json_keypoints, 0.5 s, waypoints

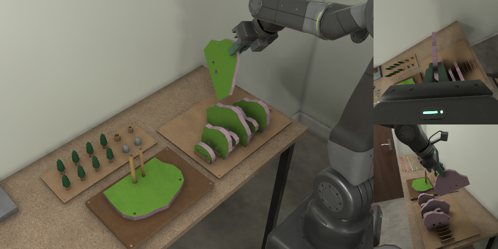R 517 -116 283, 59 8 -80, -27 -92 -29, 10. Base. Camera -143 697 972, 53 -50 -68, -69 -72 -1
{"arm": {"points": [445.8, -125.5, 379.4, 520.7, -102.4, 287.2, 512.5, -130.2, 278.5]}, "base": [0.0, 0.0, 0.000]}

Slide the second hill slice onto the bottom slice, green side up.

{"arm": {"points": [419.3, -59.9, 352.8, 517.7, -34.9, 287.3, 508.7, -56.6, 271.6]}}
